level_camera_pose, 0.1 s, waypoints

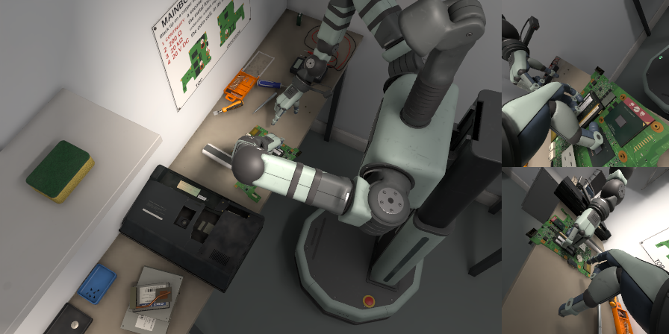R 72 1171 841, -14 98 -11, -80 -18 -58, 60, tips 12 -10 103, 13 89 104, 5 36 62, -9 34 56. L 31 1217 722, 5 100 4, -63 6 -77, 29, tips 13 -11 91, 13 -68 91, 5 -37 62, -9 -34 56. Base. Camera 1971, -3 87 49, 100 4 0
R518793460486598489420482442060t500500500i500500500m500500500r500500500 L508804431505600504437506423029t500500500i500500500m500500500r500500500 B500500500

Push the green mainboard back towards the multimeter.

R518793460486598489420482443061t500500501m500499499r500500499 L508805430504600504438506422020t501494500i501505500r500499500 B500501500
